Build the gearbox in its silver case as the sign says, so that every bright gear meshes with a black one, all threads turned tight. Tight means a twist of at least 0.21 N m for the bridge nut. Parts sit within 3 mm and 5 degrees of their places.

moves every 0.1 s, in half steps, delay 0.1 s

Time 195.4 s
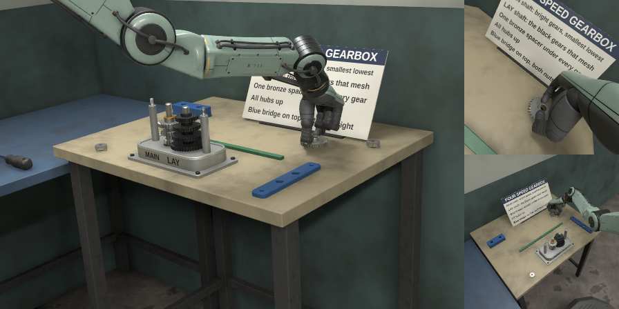C518 R540614621490599507553500585010t522535629i524575631m508554576r487552567e456539559

R450458497500492500500t501509496i502490495
R440462496500490500500t501511495i502489494
R430460495500490502500t501512494i502487493
R422456496500488502500t501514493i503485492
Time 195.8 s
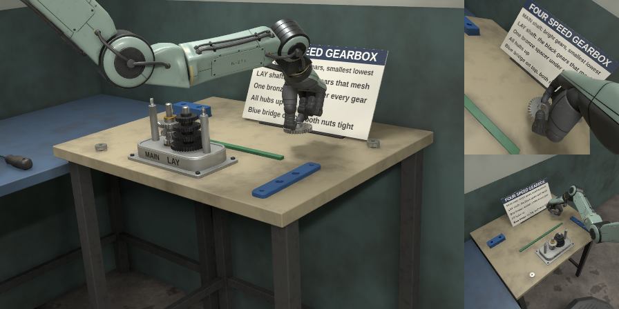C518 R527604620491599506548499588010t523535629i524575631m508555575r487552567e443551555

R414452495500486502500t501515493i503484492
R408450495500486502500
R404448494500486502500
R402448494500486502500
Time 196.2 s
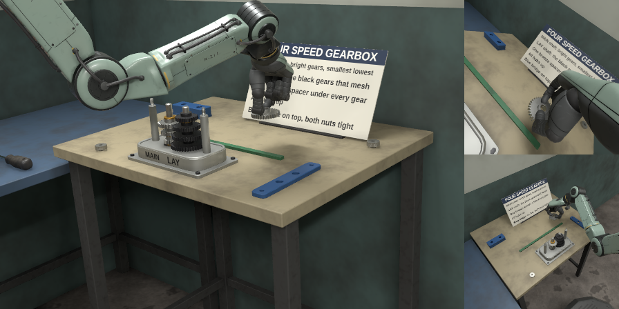C518 R510595619491599505540499592010t522535629i524574631m508555575r487552567e433558553

R404448494500484502500
R402446494500484502500
R404446494500486502500
R404448494498486504500
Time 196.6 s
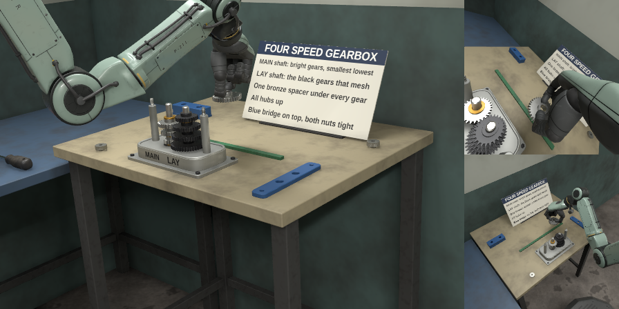C518 R488583618491599504530499595010t522535629i524574631m508555575r487552567e421563550

R400458494498484504500
R398472496500484502500
R406492495500486502500
R422514496500488502500
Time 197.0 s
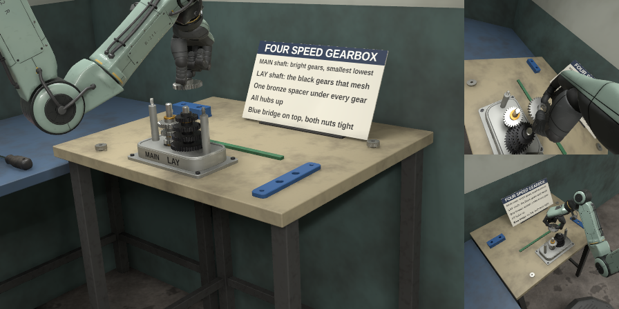C518 R466575617491600503520499598010t522535629i524574631m508555575r487552567e412566548

R450528499
R480534500
R498524500
R500510500
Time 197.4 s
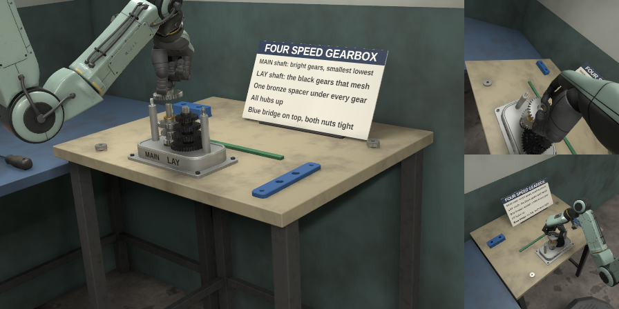C518 R457581616490599502516500599010t522535629i524574631m508555575r487552567e403569543

R500500500
hold
hold
R500502500
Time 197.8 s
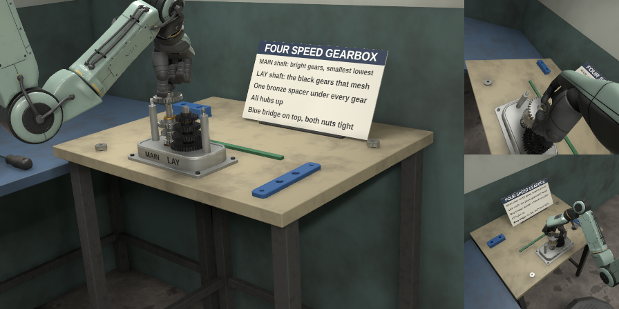C518 R457582616489599502516500599010t522535629i524574631m508555575r487552567e402569543

R500506500
R500508500
R500510502
R498510500
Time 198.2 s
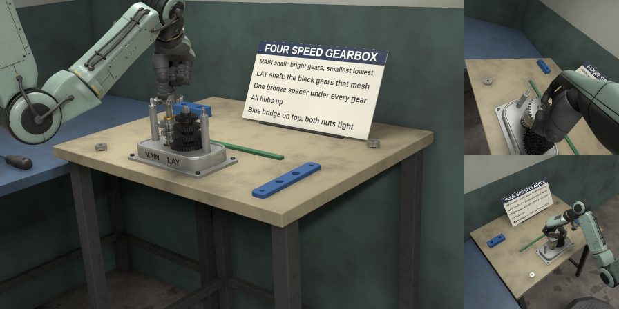C518 R457584617489599502516499599010t522535629i524574631m508555575r487552567e401569542

R498510500
R500510500
R500510500
R500510500
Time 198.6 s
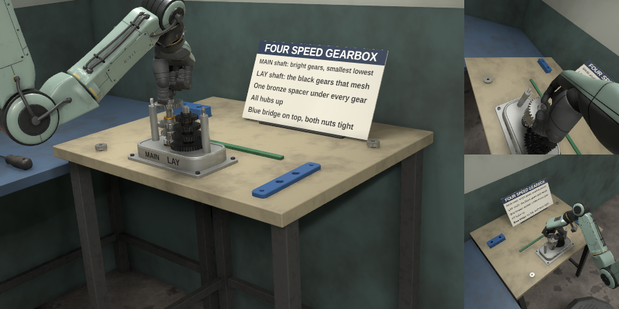C518 R457587617489599502516499599010t522535629i524574631m508555575r487552567e400569542

R500510500500502500500
R500508498
R500508498
R500510500
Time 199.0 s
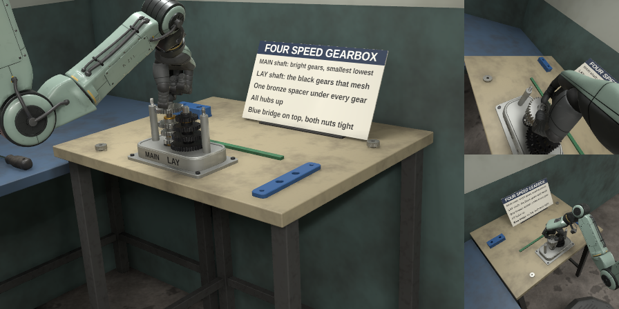C518 R457589617489599502517499599010t522535629i524574631m508555575r487552567e399569541

R500510500
R500508500
R500506500500502500500
R500504500
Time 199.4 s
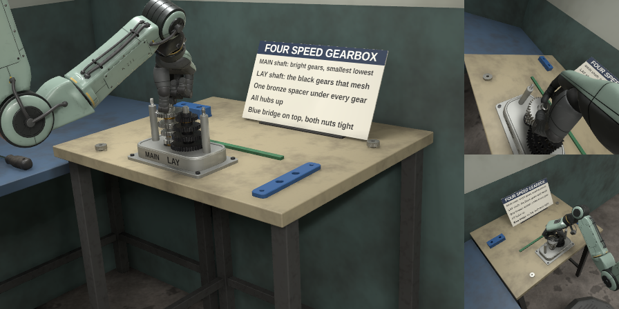C518 R457591617489599502517500599010t522535629i524574631m508555575r487552567e398570540

hold
hold
Rt502513494i503486492
R500502500t501506498i501494497
R500500500t500499500i500501500
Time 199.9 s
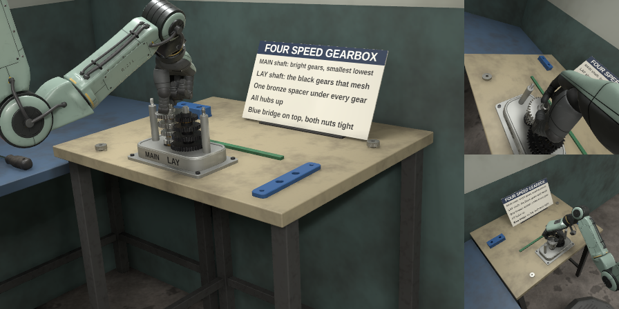C518 R457592617489599502517499598010t523535629i524574631m508555575r487552567e398570540

R500494500
R500478500t500499500
R500464498t500498500i500502500m500500501r500499501
R511454491500506500500t500495500i499506499m500499506r500498505
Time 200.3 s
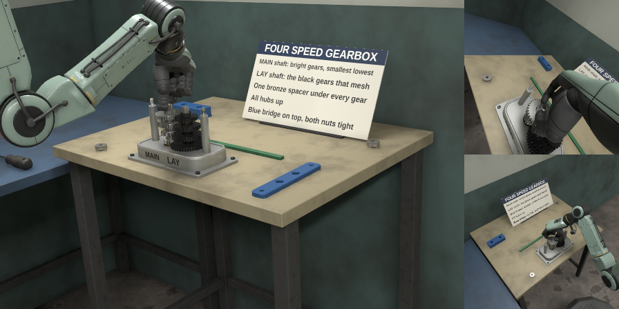C518 R457589617489599502517499598012t523534629i524575631m508555575r487552567e399569541

R522454484498514500500t500492501i499509499m500499507r500499506
R528468477498524500500t500492500i499510499m500500507r500499506
R535484473498532500500t499496499i499506500m500500507r500499506
R537492472498536500500m500499506r500498505
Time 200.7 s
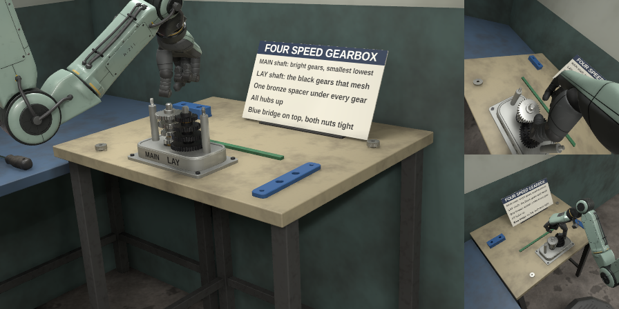C518 R462580613490599503531500595025t523525629i522586630m508554583r487550574e401569542

R537492472498538500500m500499505r500498504
R539494470496536498500
R539494470496536498500
R537496472496536500500
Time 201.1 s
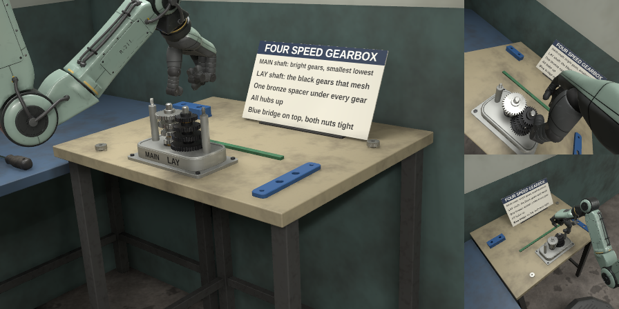C518 R471579606491600504557501582025t522525628i522587630m508553589r487548579e401569541

R537498472496536500500
R539500472498536498500
R539502472498536498500
R537508472496536498500
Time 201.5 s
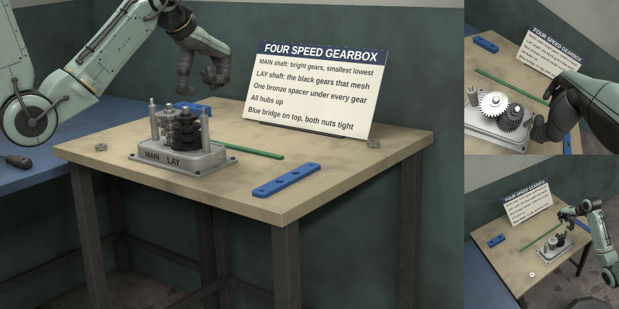C518 R480579599493600505577503563025t522525628i522587630m508553590r487548579e401569540

R537510472496538498500
R537514472496536498500
R535516473496536498500
R535520473496536498500
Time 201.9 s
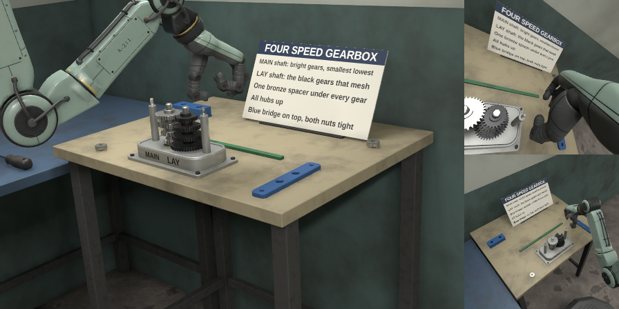C518 R489582592495600505593503535025t522525628i522587630m508553590r487548579e401569540

R535522475496536498500
R533524475498536498500
R530528477498536498500
R530528477496536500500
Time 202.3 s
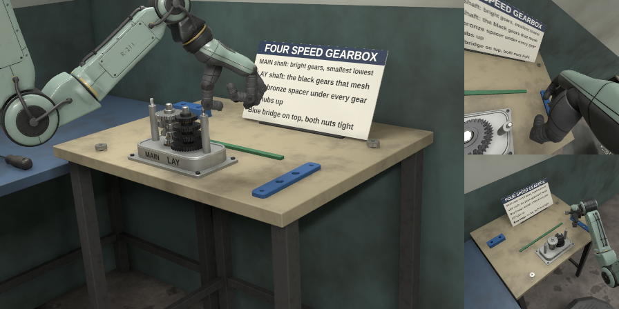C518 R496586587497600504599503511025t522525628i522587630m508553590r487548579e401569540

R530528477496536500500
R530528477496536498500
R532528477496536498500
R532528477496538498500
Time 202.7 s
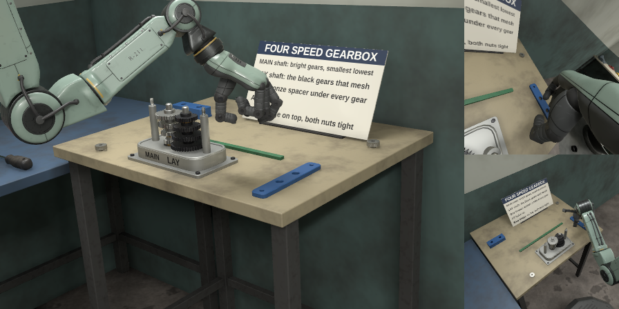C518 R503593582498600503599502483025t522525628i522587630m508553590r487548579e404569542

R530528477498538498500
R530528477498536498500
R530528477496536500500
R532526477496536500500
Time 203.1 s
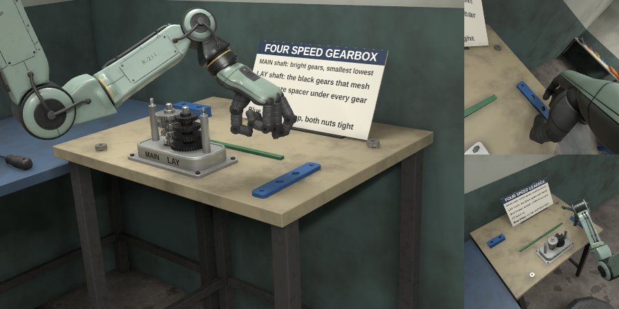C518 R510599576499600502590501456025t522525628i522587630m508553590r487548579e408568544

R530528477496534498500
R526532477498526498500
R520536476498518500500
R512534477
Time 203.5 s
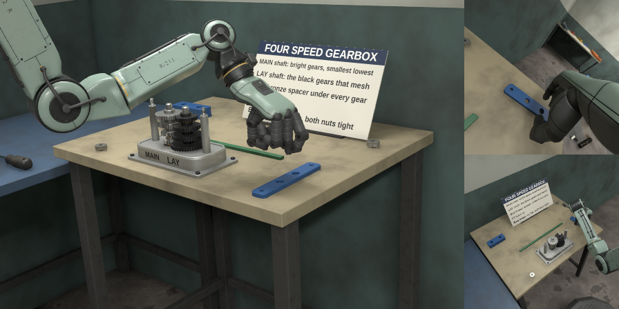C518 R516606571500600500577500436025t522525628i522587630m508553590r487548579e415566547

R506528480500502500500
R503516488
hold
hold
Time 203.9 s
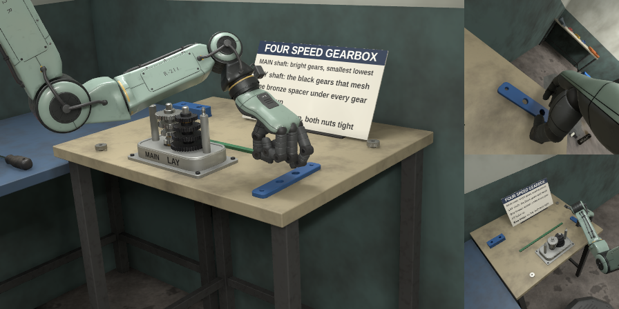C518 R518611567500600500576500435025t522525628i522587630m508553590r487548579e415566547

hold
R508512503
R516524504
R518534504
R514536503
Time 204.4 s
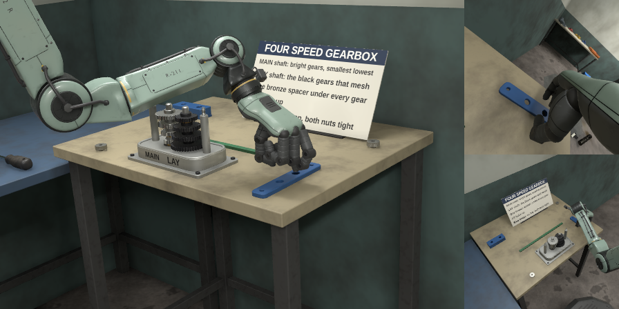C518 R520615568500600499576500435025t522525628i522587630m508553590r487548579e417565547

R506528501500498498500
R502518500
R500510500
hold
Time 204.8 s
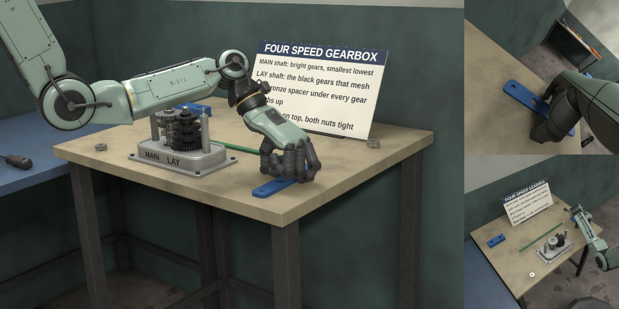C518 R521620568500600499576499435025t522525628i522587630m508553590r487548579e417565547

hold
Rt500503500i500497500
Rt501507500i501494500
Rt500510500i501491500
Rt500505500i500500501
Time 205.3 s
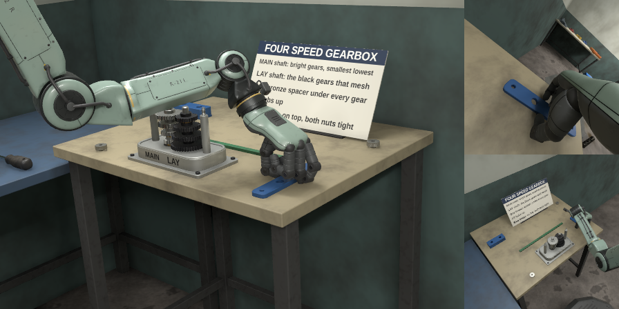C518 R521620568501600499576499435021t522528629i523584630m508553590r487548579e417565547

Rt501502499i501497499m500500498r500501499
Rt501508496i501491496m500499496r500500497
Rt501512495i502486494r500500496
Rm500500496
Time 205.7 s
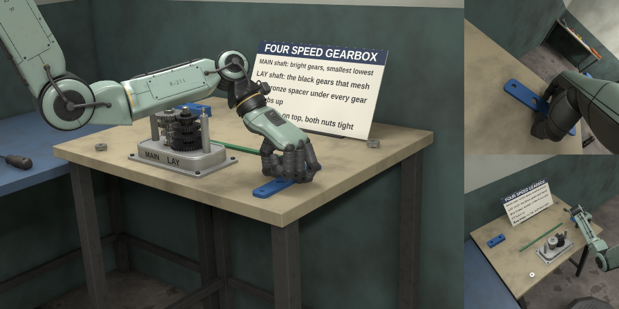C518 R521620568501600500576499435017t522531628i523581629m508552587r487549578e417565547

Rt501515495i502485495m500500496r500500497
Rm500500496r500500497
Ri503484494m500500496r500500497
Rm500500496r500501497
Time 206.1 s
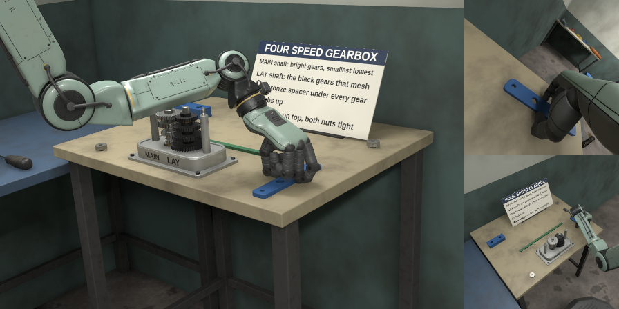C518 R521620568501600500576499435016t522531628i523581630m508552582r487548573e417565547

hold
Rt501516494m500501497r500501497
R500500500
R500494500
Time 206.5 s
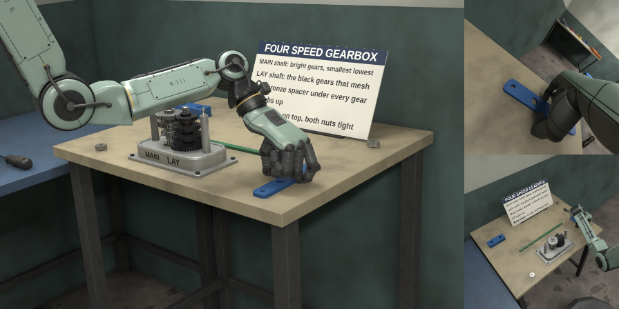C518 R521620568501600500576499435016t522531629i524581630m508552578r487549570e417565547

R500488500m500501499r500502499
R498478502
R496464504
R487454511500492500500
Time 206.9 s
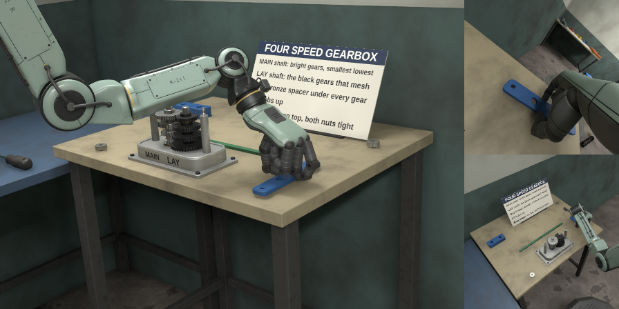C518 R521617568500600500576499435017t522531629i524581630m508554576r487551568e417565547

R472450521500476500500
R461450528500466500500
R457452530500464500500
R455454532500464500500
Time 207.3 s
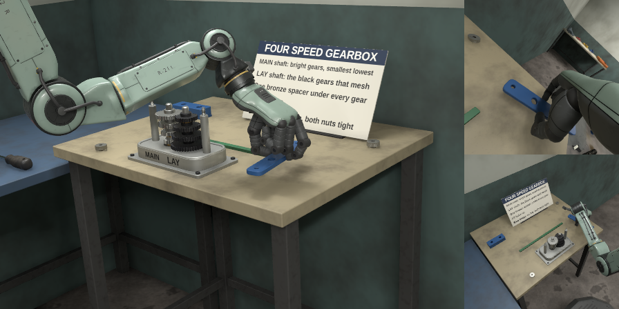C518 R514606573501600500587499451017t522531629i524581630m508554576r487551568e410567545

R456454534500462502500
R457454532500462502500
R457454532500464500500
R457454532500464500500
